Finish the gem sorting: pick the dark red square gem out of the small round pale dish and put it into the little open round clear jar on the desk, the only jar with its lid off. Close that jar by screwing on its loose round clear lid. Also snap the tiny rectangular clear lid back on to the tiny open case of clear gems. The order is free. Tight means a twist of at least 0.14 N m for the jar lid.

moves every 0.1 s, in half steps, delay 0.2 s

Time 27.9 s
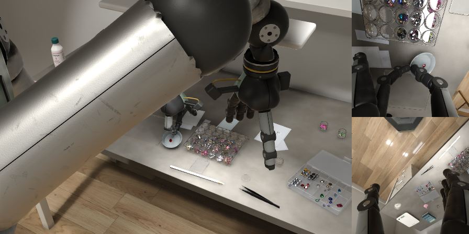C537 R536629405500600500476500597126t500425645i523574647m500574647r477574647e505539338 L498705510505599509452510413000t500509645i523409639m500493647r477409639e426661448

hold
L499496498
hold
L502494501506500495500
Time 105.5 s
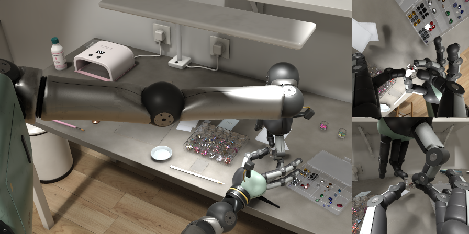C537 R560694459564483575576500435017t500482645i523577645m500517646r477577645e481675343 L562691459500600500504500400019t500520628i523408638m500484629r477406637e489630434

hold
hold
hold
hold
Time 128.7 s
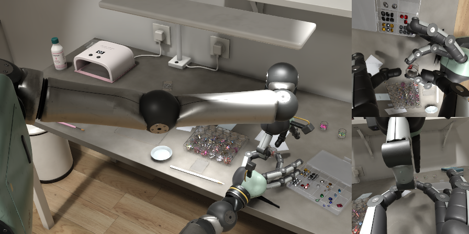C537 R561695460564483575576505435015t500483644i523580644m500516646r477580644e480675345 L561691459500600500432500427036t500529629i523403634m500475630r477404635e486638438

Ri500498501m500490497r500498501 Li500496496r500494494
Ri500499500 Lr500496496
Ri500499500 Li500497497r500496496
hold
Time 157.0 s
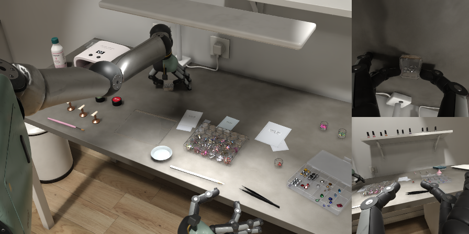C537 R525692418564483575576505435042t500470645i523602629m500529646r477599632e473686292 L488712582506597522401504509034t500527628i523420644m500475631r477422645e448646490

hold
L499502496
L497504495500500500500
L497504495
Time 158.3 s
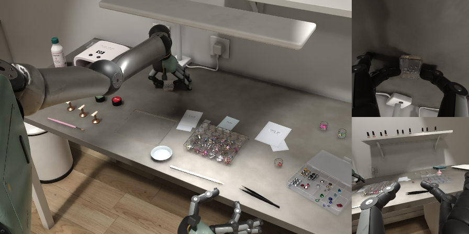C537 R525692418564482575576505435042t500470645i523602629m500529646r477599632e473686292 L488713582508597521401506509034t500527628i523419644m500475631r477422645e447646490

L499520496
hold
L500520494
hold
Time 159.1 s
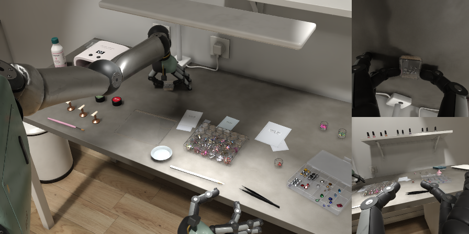C537 R525692418564482575576505435042t500470645i523602629m500529646r477599632e473686292 L488713582509597522401507510034t500526627i523418643m500474631r477422645e447646491

Lm500516494
hold
Li500504502
L500524494m500515494
L500516494t500493499m500514495
L500508494t500494499m500513495
L500500494m500512496
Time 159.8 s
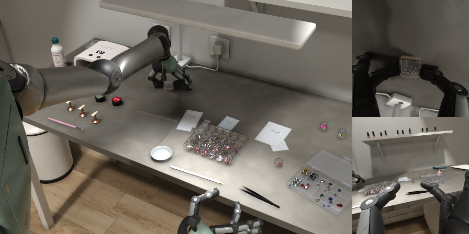C537 R525692418564482575576505435042t500470645i523602629m500529646r477599632e473686292 L488713582509597521401507510034t500527628i523419643m500475631r477422645e447646491

L500494494m500511496
L500490494t500494498
L499488496m500510496
hold
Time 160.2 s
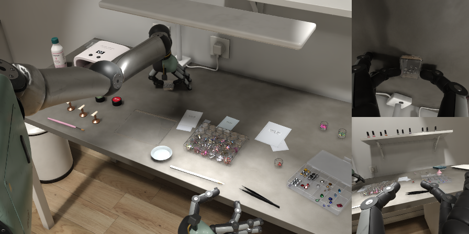C537 R525692418564483575576505435042t500470645i523602629m500529646r477599632e473686292 L488712582507597521401505510034t500527629i523421644m500475631r477422645e447647490

L497492497
hold
hold
L499500496
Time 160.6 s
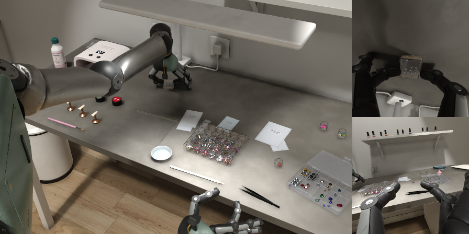C537 R525692418564483575576505435042t500470645i523602629m500529646r477599632e473686292 L488711582506597522401504509034t500527629i523422645m500475631r477422645e447647490

L499504498m500509496
L499506498
L497506497
hold
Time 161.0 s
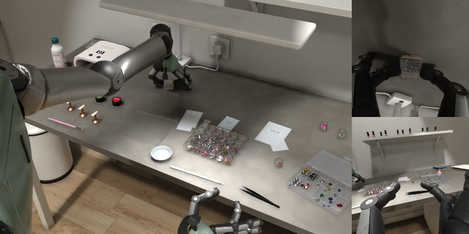C537 R525692418564482575576505435042t500470645i523602629m500529646r477599632e473686292 L488712582507597522401505509034t500527629i523421645m500475631r477422645e447647490

hold
hold
Lt500497499i500501500m500505498
Lt500501500i500500501m500501500
Li500500501m500499500
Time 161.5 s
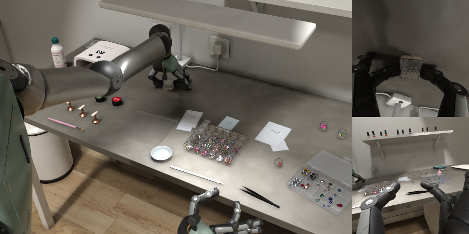C537 R525692418564483575576505435042t500470645i523602629m500529646r477599632e473686292 L488712582507597521401505510034t500527629i523420644m500475631r477422645e447647490

Li500501500
Lt500502500i500501500m500498500
Lm500498500
Lt500505500i500499500m500494500r500498499
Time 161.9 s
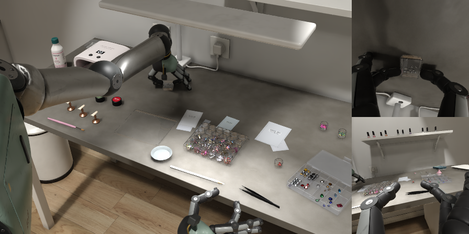C537 R525692418564483575576505435042t500470645i523602629m500529646r477599632e473686292 L488713582507597521401505510036t500528629i523420644m500474631r477422645e447647490

Lt500505500i500491495m500494500r500487493
Li500489494r500484491
Li500478485r500482488
Li500481486r500487491
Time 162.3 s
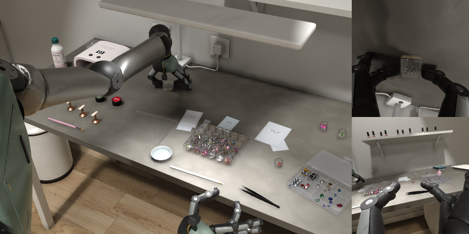C537 R525692418564483575576505435042t500470645i523602629m500529646r477599632e473686292 L488713582507597521401505510046t500532629i523414641m500469631r477412640e447647490

Lr500491493
Li500497497r500495496
hold
Lr500498498
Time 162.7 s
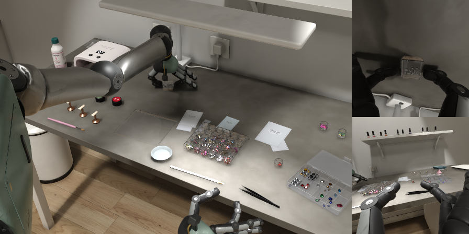C537 R525692418564483575576505435042t500470645i523602629m500529646r477599632e473686292 L488713582506597522401504510047t500533629i523396628m500468631r477400631e447647490

Li500498498
Lr500499499
L499494496
L499486496
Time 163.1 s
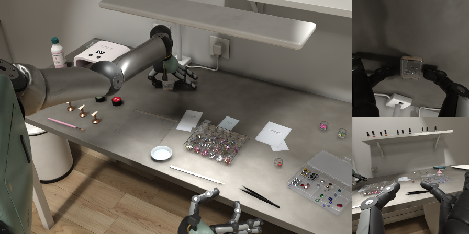C537 R525692418564483575576505435042t500470645i523602629m500529646r477599632e473686292 L488713582506597522401504509047t500533629i523400631m500468631r477397629e447647490

L497470497
L493446494
L485434487
L477436479
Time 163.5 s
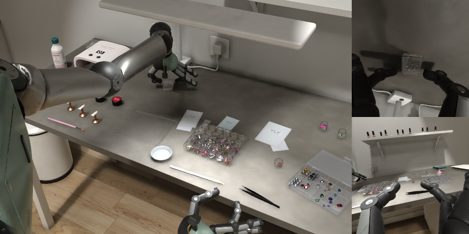C537 R525692418564483575576505435042t500470645i523602629m500529646r477599632e473686292 L488705582506597522401504510047t500533629i523399631m500468631r477397629e447648490

L470440473
L467442470
L472454473
L486478485
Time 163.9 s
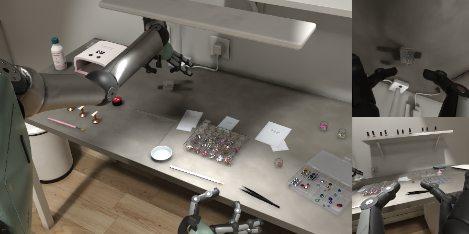C537 R525692418564483575576505435042t500470645i523602629m500529646r477599632e473686292 L482693576507597522401505510047t500533629i523399631m500468631r477397629e440655489

hold
hold
hold
hold
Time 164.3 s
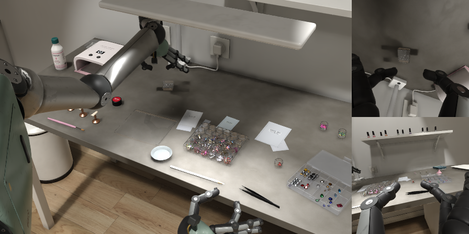C537 R525692418564483575576505435042t500470645i523602629m500529646r477599632e473686292 L481692575506597521401504510047t500533629i523399631m500468631r477397629e438656489

hold
hold
hold
hold
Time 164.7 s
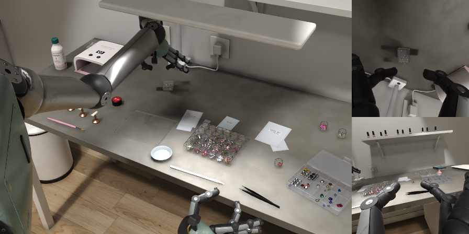C537 R525692418564483575576505435042t500470645i523602629m500529646r477599632e473686292 L481692575506597521401504510047t500533629i523399631m500468631r477397629e438656489

hold
hold
hold
hold
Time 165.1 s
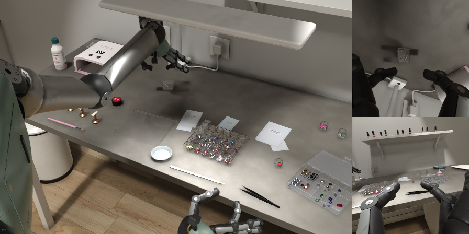C537 R525692418564483575576505435042t500470645i523602629m500529646r477599632e473686292 L481692575506597521401504510047t500533629i523399631m500468631r477397629e438656489

done
